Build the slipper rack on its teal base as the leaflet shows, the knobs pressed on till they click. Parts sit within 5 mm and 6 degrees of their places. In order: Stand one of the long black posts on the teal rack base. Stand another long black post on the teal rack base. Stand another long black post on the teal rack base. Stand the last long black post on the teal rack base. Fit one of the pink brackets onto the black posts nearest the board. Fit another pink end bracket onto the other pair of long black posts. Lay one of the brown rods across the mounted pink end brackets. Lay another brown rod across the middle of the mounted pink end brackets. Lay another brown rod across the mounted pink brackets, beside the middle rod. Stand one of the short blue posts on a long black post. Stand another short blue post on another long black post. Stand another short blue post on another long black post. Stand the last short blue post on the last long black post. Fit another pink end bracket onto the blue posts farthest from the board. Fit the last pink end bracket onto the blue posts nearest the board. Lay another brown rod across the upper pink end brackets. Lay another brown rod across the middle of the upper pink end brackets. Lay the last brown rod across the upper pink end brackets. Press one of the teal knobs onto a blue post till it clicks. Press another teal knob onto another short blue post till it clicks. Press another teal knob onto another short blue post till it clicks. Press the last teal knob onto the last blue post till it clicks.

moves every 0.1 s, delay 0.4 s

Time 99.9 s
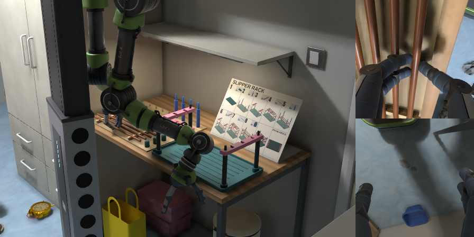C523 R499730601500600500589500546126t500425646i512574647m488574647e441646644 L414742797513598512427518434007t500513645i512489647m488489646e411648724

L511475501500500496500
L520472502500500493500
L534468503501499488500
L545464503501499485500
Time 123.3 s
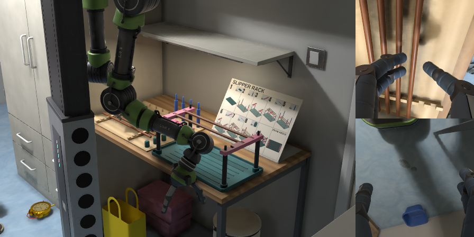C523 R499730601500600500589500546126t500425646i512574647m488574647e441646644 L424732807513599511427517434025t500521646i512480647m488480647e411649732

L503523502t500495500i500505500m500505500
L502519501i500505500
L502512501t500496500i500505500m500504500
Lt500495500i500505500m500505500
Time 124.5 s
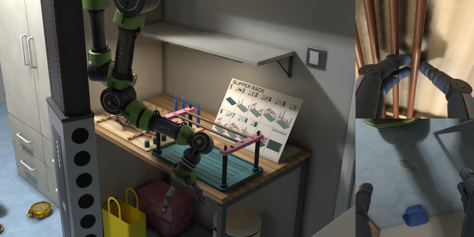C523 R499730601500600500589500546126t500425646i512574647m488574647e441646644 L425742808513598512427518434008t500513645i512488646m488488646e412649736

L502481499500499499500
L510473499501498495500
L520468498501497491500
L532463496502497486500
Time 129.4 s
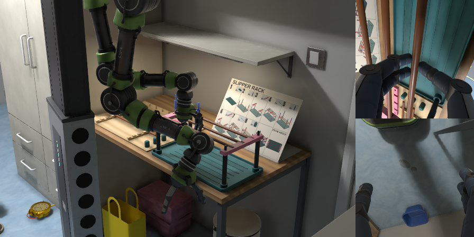C523 R499730601500600500589500546126t500425646i512574647m488574647e441646644 L513705702537587533436550441007t500512644i512489646m488488646e423648728

L500499500t500501500i500499500m500499500
Lt500502500i500498500m500498500
Lt500503500i500497500m500497500
Lt500504500i500496500m500496500
hold
Li500497500
Lt500502500i500498500m500498500
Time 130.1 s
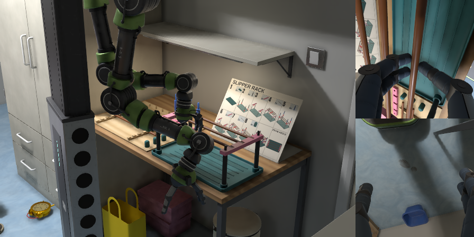C523 R499730601500600500589500546126t500425646i512574647m488574647e441646644 L513705702537587533436550441011t500514645i512487647m488486646e424648728

hold
Lt500502501i500499500
hold
hold
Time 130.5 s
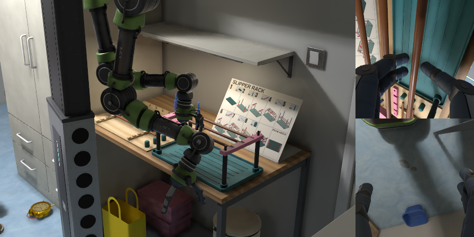C523 R499730601500600500589500546126t500425646i512574647m488574647e441646644 L513705702537587533436550441020t500519645i512482647m488482646e424648727

hold
hold
L498500500
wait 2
L494490497t500501500i500499500m500499500
L491481495499500500500i500498500m500498500
L489476498498498499500
L489477505497495498500t500501500
L489480517495490497500m500499500
L490483529493486496500t500501500i500499500m500499500
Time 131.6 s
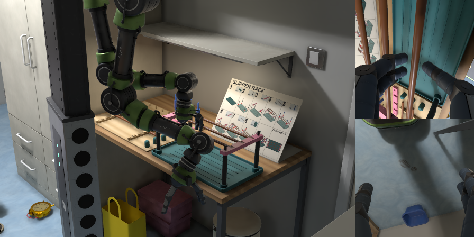C523 R499730601500600500589500546126t500425646i512574647m488574647e441646644 L512703702537587533436550441022t500520646i512481647m488481646e423648728

L489484539491482496500
L490485547490479495500t500501500i500499500m500499500
L489486551489478495500
L490489553489477494500i500499500m500499500
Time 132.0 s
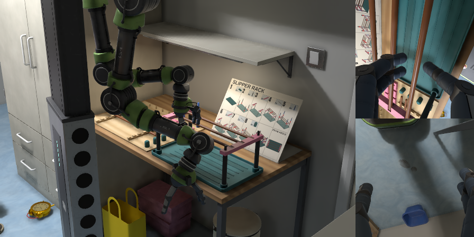C523 R499730601500600500589500546126t500425646i512574647m488574647e441646644 L509697705537587532443548434025t500521646i512480647m488480646e418648730

L490491554489476494500
L491493555490476494500t500501500i500499500m500499500
L492495555490476494500
L492497556490476495500i500499500m500499500
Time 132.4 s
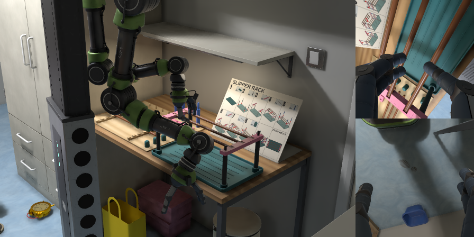C523 R499730601500600500589500546126t500425646i512574647m488574647e441646644 L506693720534589530462542418026t500522646i512479647m488479647e409649733

L493499557490475495500
L494501557490475495500t500501500i500499500m500499500
L494503557491475495500
L494504557491475495500i500499500m500499500
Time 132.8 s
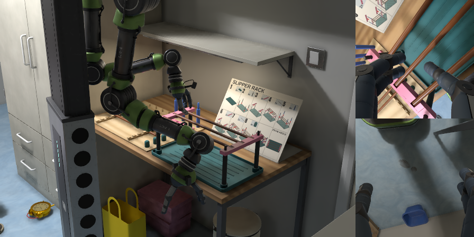C523 R499730601500600500589500546126t500425646i512574647m488574647e441646644 L503691737532590528487533407028t500523646i512478647m488478647e403648732

L494504557491475495500
L494504557491475495500t500501500i500499500m500499500
L494504557491475495500
L493505557491475496500i500499500m500499500
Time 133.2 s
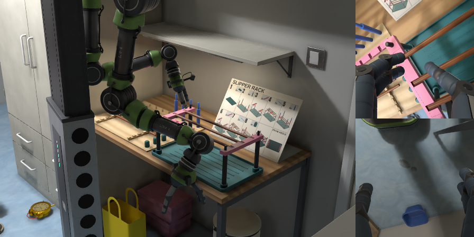C523 R499730601500600500589500546126t500425646i512574647m488574647e441646644 L502692755530592526514523404030t500524646i512477647m488477647e402648729

L493505557492475496500
L493506557492475496500t500501500i500499500m500499500
L493506556492475496500
L493506556492475496500i500499500m500499500
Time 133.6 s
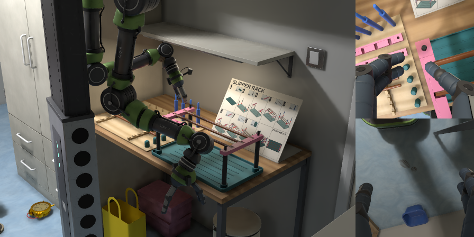C523 R499730601500600500589500546126t500425646i512574647m488574647e441646644 L500693772528593524540511409032t500525646i512476647m488476647e405648729

L493507555492475497500
L492508555492475497500t500501500m500499500
L492508555492474497500
L492509555493474497500i500499500m500499500
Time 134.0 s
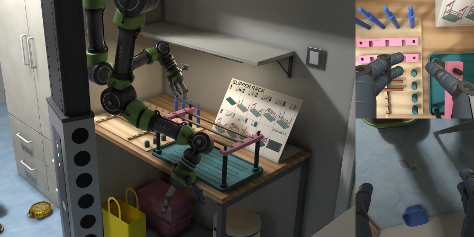C523 R499730601500600500589500546126t500425646i512574647m488574647e441646644 L498695790526594522563501423033t500526646i512475647m488475647e411649732

L492510555493474497500
L493511555493474497500t500501500i500499500m500499500
L493512555493474497500
L493513554493474497500
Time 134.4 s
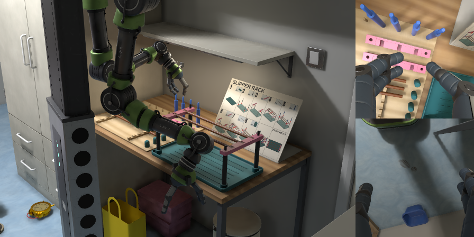C523 R499730601500600500589500546126t500425646i512574647m488574647e441646644 L496698807523595520582492443035t500526646i512475647m488475647e416649738

L493513550494476498500
L493512546494478498500i500499500m500499500
L494509536496482499500
L495507527497487499500
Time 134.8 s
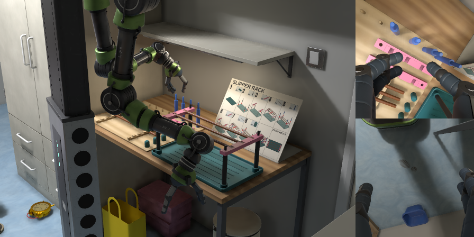C523 R499730601500600500589500546126t500425646i512574647m488574647e441646644 L494702825520596518594486469036t500527646i512474647m488474647e420647747

L497504516499492499500
hold
hold
hold
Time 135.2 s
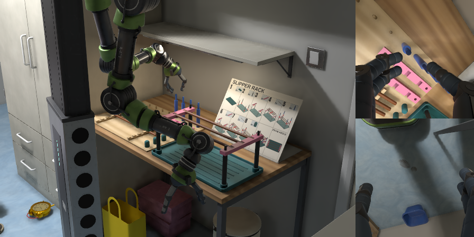C523 R499730601500600500589500546126t500425646i512574647m488574647e441646644 L492706837518597516598483490037t500527646i512473647m488473647e423645754

hold
hold
hold
L500499498
hold
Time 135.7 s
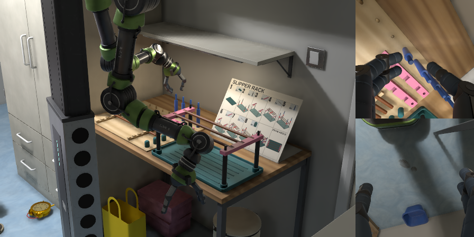C523 R499730601500600500589500546126t500425646i512574647m488574647e441646644 L492706839518597517598483493037t500527646i512473647m488473647e424645756

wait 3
L500505499498500503500t500499500i500502500m500502500
L500512500495500505500t500498500m500501500
L500520500492500508500t500494498i500504499m500504499
L500526500491500510500t500498500i500502500m500503500
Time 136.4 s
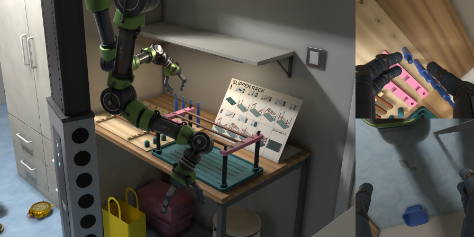C523 R499730601500600500589500546126t500425646i512574647m488574647e441646644 L492706839518597517598483493037t500527646i512473647m488473647e424645755

L501527500490500511500m500502500
L501527500491500511500t500500501i500502500m500502500
L500527500492500509500t500499500
L500528499494500506500t500495500i500505500m500504500
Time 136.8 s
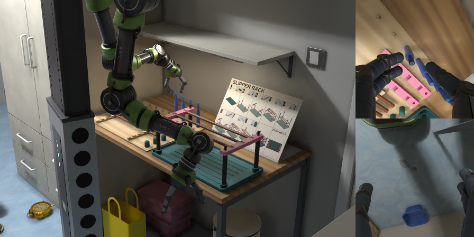C523 R499730601500600500589500546126t500425646i512574647m488574647e441646644 L492712839512599510599489494031t500523645i512476647m488476646e427643760

L500526499t500494500i500505500m500505500
L500522499t500494500i500505500m500505500
L499514499500500501500t500494500i500506500m500505500
Lt500494500i500506500m500505500
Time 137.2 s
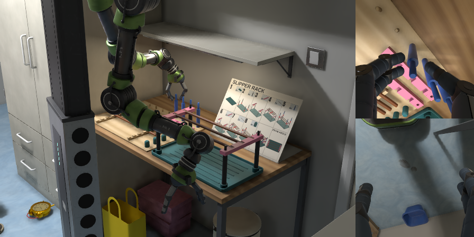C523 R499730601500600500589500546126t500425646i512574647m488574647e441646644 L492721839501600501600499495028t500523646i512478647m488478646e432639768

L499502499t500494500i500506500m500505500
Lt500494500i500506500m500505500
Lt500499499i500501499m500505500
Lt500495498i500504498m500503499
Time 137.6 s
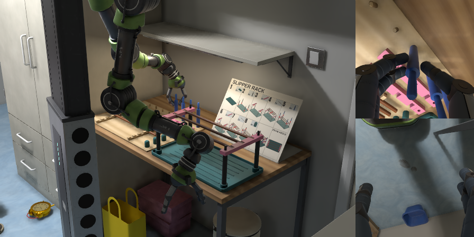C523 R499730601500600500589500546126t500425646i512574647m488574647e441646644 L492727839500600500600500495014t500515646i512485647m488484647e434637771

Lt500488495i500509496m500507497
Lt500484492i500512495m500509495
L500498499t500487494i500510496m500508496
L499489499t500489495m500508497
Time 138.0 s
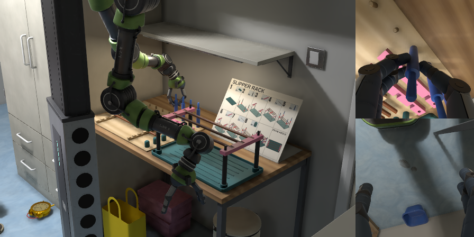C523 R499730601500600500589500546126t500425646i512574647m488574647e441646644 L492727839499600500600501495011t500514646i512486647m488486647e434637771

L498479498500499499500i500511496
L491471494
L485467488
L482464477
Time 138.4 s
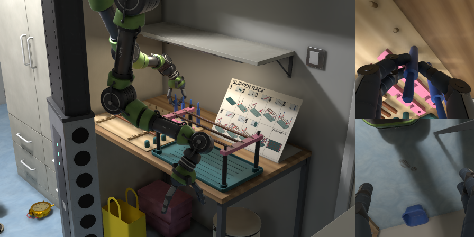C523 R499730601500600500589500546126t500425646i512574647m488574647e441646644 L492726839499600500600501495009t500512645i512486647m488486646e434638771

L484461466t500488495i500512495m500510496
L493460453t500486494i500514495m500511496
L502459443t500485493i500515494m500512495
L511461437
